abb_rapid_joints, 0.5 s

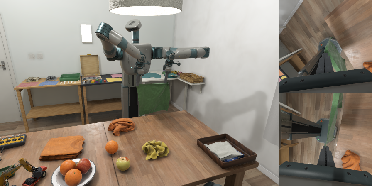R joints 119 17 -121 134 119 -52 4, 314 -58 307, -31 0 -95, 95 1 -31, 2. L joints 95 50 -94 142 110 -87 157, 313 214 313, -31 1 -95, 87 -40 -29, 1. Torso joints 786. Base. Camera 1722 -469 712, -91 28 -32, 29 96 0
T_ROB_R: MoveAbsJ [119.3,16.7,-121.0,134.3,119.0,-52.3,4.3], vmax, fine, tool0;
T_ROB_R: g_MoveTo 1.6;
T_ROB_L: MoveAbsJ [95.3,50.3,-94.3,142.4,110.0,-87.2,157.4], vmax, fine, tool0;
T_ROB_L: g_MoveTo 1.3;
Set_torso [785.5];
Set_base [0.0,0.0,0.0];

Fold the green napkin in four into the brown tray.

T_ROB_R: MoveAbsJ [112.6,14.1,-126.6,132.5,110.8,-47.9,6.2], vmax, fine, tool0;
T_ROB_R: g_MoveTo 0.0;
T_ROB_L: MoveAbsJ [88.5,50.0,-99.7,140.5,100.7,-84.4,155.4], vmax, fine, tool0;
T_ROB_L: g_MoveTo 0.0;
Set_torso [786.9];
Set_base [-0.1,0.0,0.0];
